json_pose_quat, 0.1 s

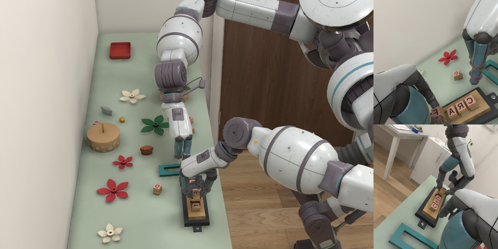R 657 187 870, 1 2 -100, -6 100 2, 82, tips 21 -12 152, 21 126 154, 9 55 92. L 626 363 875, 1 0 -100, -100 -5 -1, 6, tips 22 -40 153, 24 -76 154, 9 -55 81. Base. Camera 732 1426 1920, -6 -80 -60, -100 7 1
{"right": {"position": [0.657, 0.187, 0.870], "rotation": [0.004, -0.031, 0.999, 0.009], "gripper": 0.082, "thumb": [0.021, -0.012, 0.152], "index": [0.021, 0.126, 0.154], "middle": [0.009, 0.055, 0.092]}, "left": {"position": [0.626, 0.363, 0.875], "rotation": [0.001, -0.726, 0.688, -0.003], "gripper": 0.006, "thumb": [0.022, -0.040, 0.153], "index": [0.024, -0.076, 0.154], "middle": [0.009, -0.055, 0.081]}, "base": [0.000, 0.000, 0.000]}

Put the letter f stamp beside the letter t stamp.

{"right": {"position": [0.658, 0.187, 0.864], "gripper": 0.069, "thumb": [0.021, -0.002, 0.153], "index": [0.021, 0.117, 0.154]}, "left": {"position": [0.627, 0.362, 0.865], "rotation": [0.001, -0.731, 0.682, -0.003], "gripper": 0.000, "thumb": [0.022, -0.045, 0.151], "index": [0.024, -0.072, 0.153], "middle": [0.009, -0.055, 0.082]}}
